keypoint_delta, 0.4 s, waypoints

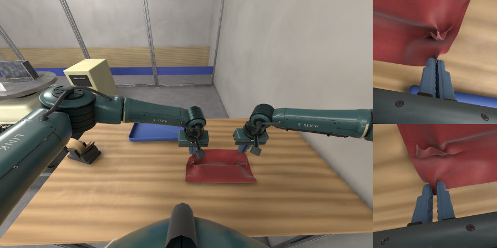R 242 464 375, 1 99 16, -100 1 0, 8. L 25 467 369, 0 98 18, -100 0 0, 2. Base. Camera 528, 0 65 76, 100 0 0

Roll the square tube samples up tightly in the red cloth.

R500487415496486550504486550 L500487415496486550504486550
